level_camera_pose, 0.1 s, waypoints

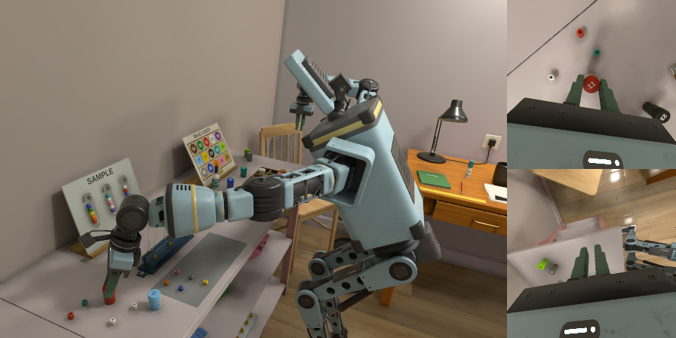R 273 495 1801, 0 100 1, 92 1 -39, 13. L -298 634 722, -29 95 -11, -32 1 95, 29. Base. Camera 677, 3 38 93, 100 -8 0
R568624700500600501592501461013 L425659430471595489468501595029 B500500500

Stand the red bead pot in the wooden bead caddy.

R568624700499600501592501462013 L425651430471595490468501595023
